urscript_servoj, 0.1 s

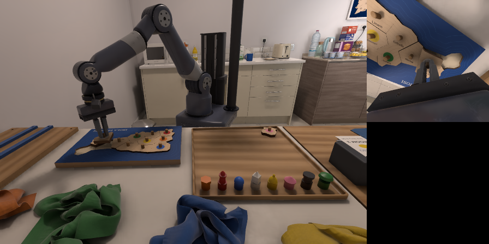R joints 18 45 69 0 67 -92, 564 -165 873, -1 1 -100, 96 -28 -1, 10. Torso joints 421. Base. Camera 944 394 1170, -80 -45 -40, -47 88 -4
servoj([0.3202, 0.7781, 1.1966, 0.0068, 1.1765, -1.6076])
rq_move(231)
set_torso([0.421])
set_base([0.000, 0.000, 0.0000])

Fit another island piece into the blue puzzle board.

servoj([0.3261, 0.7944, 1.1984, 0.0057, 1.1547, -1.6174])
rq_move(254)
